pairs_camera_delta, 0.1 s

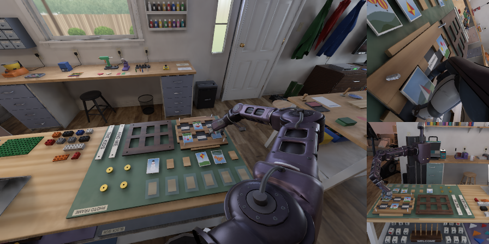R 193 66 731, 3 53 85, -99 16 -6, 35, tips 13 7 104, 13 72 105, 5 36 57, -8 35 52, -18 34 47. Base. Camera 567, 0 -76 -65

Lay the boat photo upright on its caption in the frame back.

position x=+0 y=+2 z=+0 rotation rx=-1.0 ry=+0.0 rz=+0.0 grip=-15 thumb thumb_x=+0 thumb_y=+5 thumb_z=+0 index index_x=+0 index_y=-5 index_z=+0 middle middle_x=+0 middle_y=+0 middle_z=+0 ring ring_x=+0 ring_y=+0 ring_z=+0 little little_x=+0 little_y=+0 little_z=+0 | base forward=+0 left=+0 turn_left=+0.0
